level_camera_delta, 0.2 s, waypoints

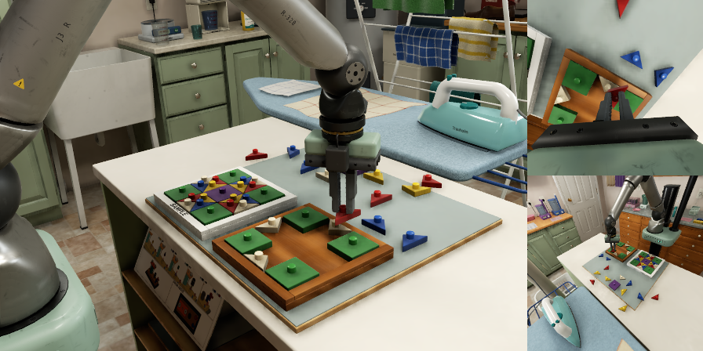R 104 389 762, 0 100 1, 93 0 -36, 12. Base. Camera 473, -3 40 92, 100 7 0

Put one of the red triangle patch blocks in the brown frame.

R482504489500500501488 B500500500
